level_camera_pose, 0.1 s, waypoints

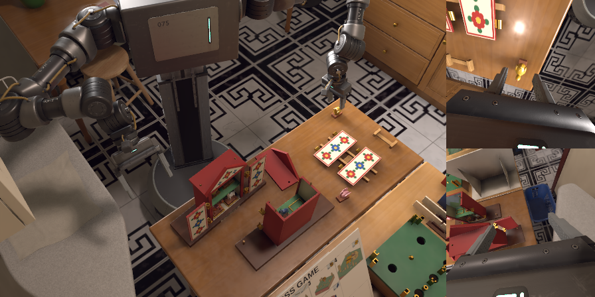R -216 973 573, 41 71 -58, -81 0 -58, 110. L 438 1223 1093, 19 98 -3, -61 15 78, 52. Base. Camera 1314, -1 82 58, 100 1 0
R446743393541571442419500442110 L610806523519598497439515578052 B500500500

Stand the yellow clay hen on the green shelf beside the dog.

R446743393542570443419500441110 L612806525519598496439515578052
